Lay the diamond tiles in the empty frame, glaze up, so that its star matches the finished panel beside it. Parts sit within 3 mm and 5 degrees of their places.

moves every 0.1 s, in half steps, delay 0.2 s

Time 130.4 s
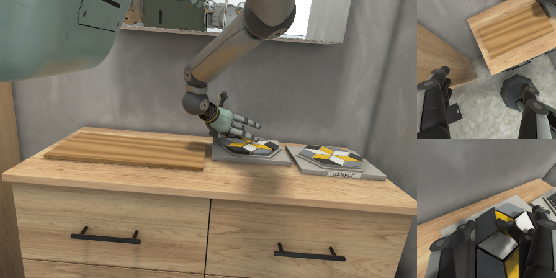C517 R530568493558553562580477445036t500471645i523587641m500525647r477587640e531481404 L381497409512591540586511450126t500576645i523426647m500426647r477426647e309441346

Rt500498500
Rt500497500m500502500
Rt500498500i500507495m500504500r500507496
Ri500510493r500511493
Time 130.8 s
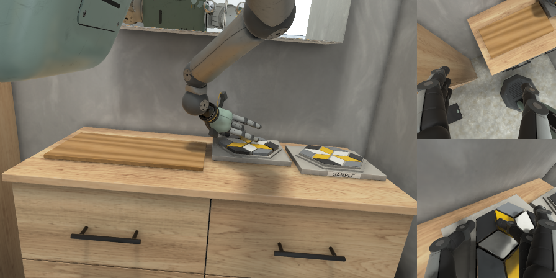C517 R530568493558553562580477445039t500469645i523588640m500526647r477587640e531481404 L381497409512591541586511450126t500576645i523426647m500426647r477426647e309441346

Ri500511492r500512492
R501494498i500509493r500508493
R501482498m500501500r500505496
R502470494499500502500t500499500m500502500r500503497
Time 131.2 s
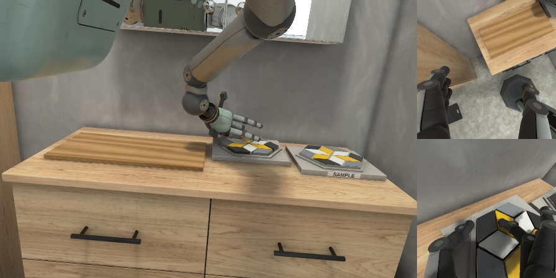C517 R530568493558553562580477445044t500468645i523598633m500530647r477599633e531481404 L381497409512591541586511450126t500576645i523426647m500426647r477426647e309441346

R505460483496496507500t500496500i500502498m500505500r500503497
R510454467492490514500t500492500m500508500r500504497
R517450449488484519500t500489500m500510500
R523450432484480525500t500490500m500509500
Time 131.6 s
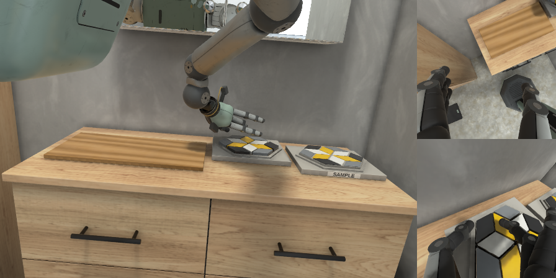C517 R530561491554557562582479447048t500466645i523602630m500532647r477599632e540473402 L381497409512591540586510450126t500576645i523426647m500426647r477426647e309441346

R526454422482480526500
R522462419480480525500
R521470423479478523500
R519476430479478523500
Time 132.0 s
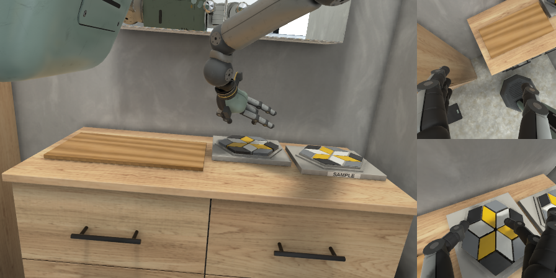C517 R535551477534572561592489462067t500457645i523602629m500542647r477603629e565462388 L381497409512591541586510450126t500576645i523426647m500426647r477426647e309442346

R515482444482482520500
R511488457486486512500
R505496476492492506500
hold
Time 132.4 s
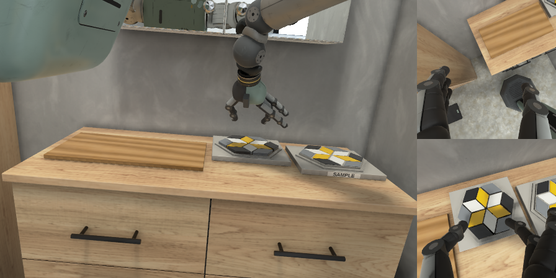C517 R538547463514583554597499476069t500456645i523602629m500542647r477603629e578458374 L382497409512591541586511450126t500576645i523426647m500426647r477426647e309441346

R501498498
R501498498
hold
hold
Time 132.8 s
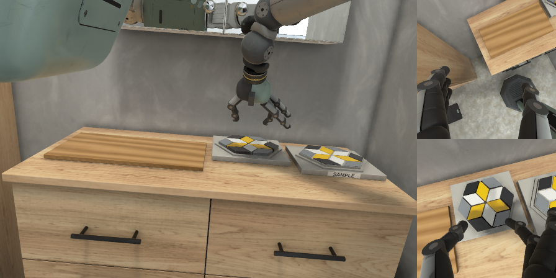C517 R538547461512585552598500478069t500456645i523602629m500542647r477603629e579458373 L381497409512591540586511450126t500576645i523426647m500426647r477426647e309441347

hold
hold
hold
hold
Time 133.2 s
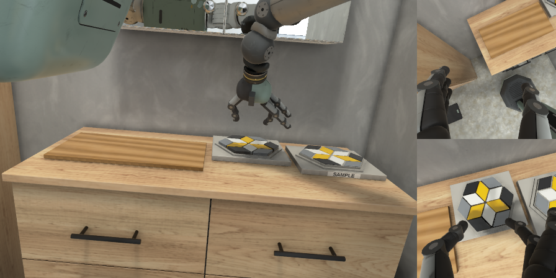C517 R538547461512585552598500478069t500456645i523602629m500542647r477603629e579458373 L381497409512591541586511450126t500576645i523426647m500426647r477426647e309441347

hold
hold
hold
hold
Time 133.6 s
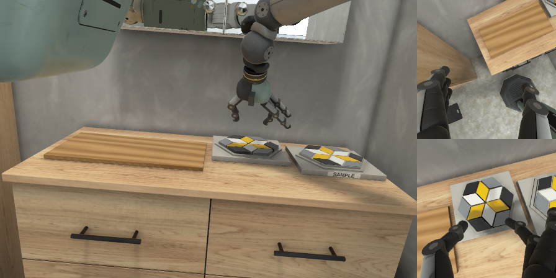C517 R538547461512585552598500478069t500456645i523602629m500542647r477603629e579458373 L381497409512591540586511450126t500576645i523426647m500426647r477426647e309441347

hold
hold
hold
hold
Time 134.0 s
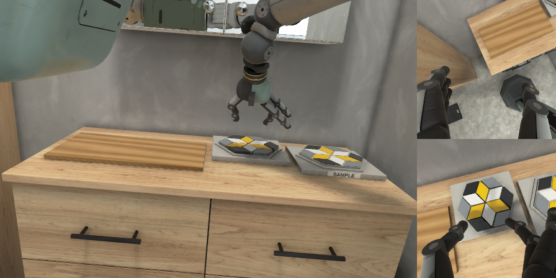C517 R538547461512585552598500478069t500456645i523602629m500542647r477603629e579458373 L381497409512591540586511450126t500576645i523426647m500426647r477426647e309441347

done
